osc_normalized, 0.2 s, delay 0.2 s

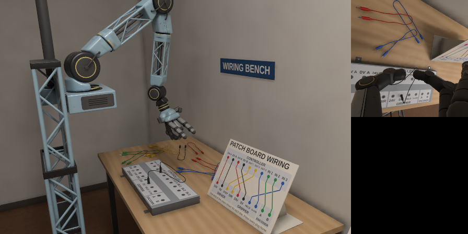R 527 21 230, 27 -29 -92, 12 -93 33, 15, tips 0 -20 158, 30 125 156, 0 18 160, -30 124 157. Base. Camera -149 -1488 765, 39 89 -24, 91 -41 -5

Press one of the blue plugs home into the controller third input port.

[0.131, -0.091, 0.002, -0.096, -0.138, -0.349, 0.80, 0.000, 0.000, 0.000, 0.000, 0.000, 0.000, 0.000, 0.000, 0.000, 0.000, 0.000, 0.000, 0.000, 0.000, 0.000]
